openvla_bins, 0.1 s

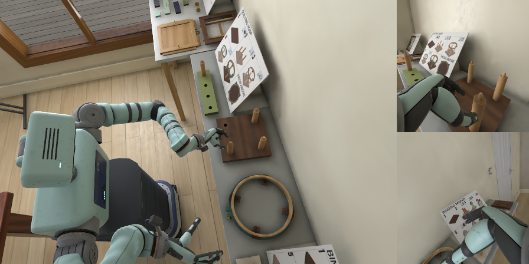R 26 283 640, 76 -28 59, 57 73 -37, 81, tips 13 -10 103, 18 89 104, 3 90 105. L 111 40 1008, 78 43 44, -28 88 -37, 27, tips 13 -12 104, 13 -66 105, 5 -37 62. Base. Camera 1874, -10 -42 -90

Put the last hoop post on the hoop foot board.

128 128 128 128 128 128 255 128 128 128 128 128 128 128 128 128 120 112 133 127 124 119 85 128 128 128 128 128 128 128 128 128 128 128 128
